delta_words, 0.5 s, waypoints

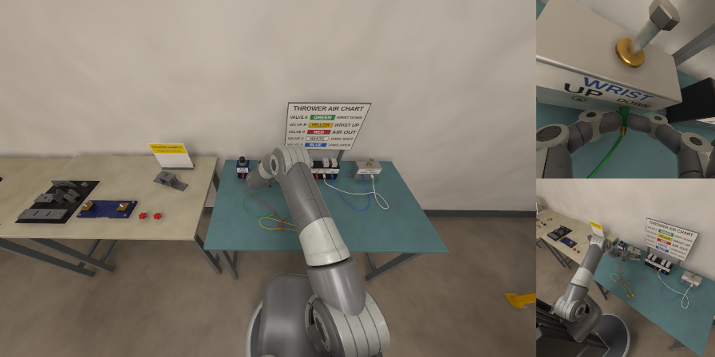R 35 858 779, 35 63 69, 88 -47 -1, 5, tips 0 -17 160, 30 126 156, 0 12 161, -30 125 157. Base. Head 6 49. Camera 915, 0 75 66, 100 0 0

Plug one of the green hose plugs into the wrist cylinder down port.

R near 1 tipaway 0 open 7t500496500i500499501m500504500r500501500 B500500500 E499500
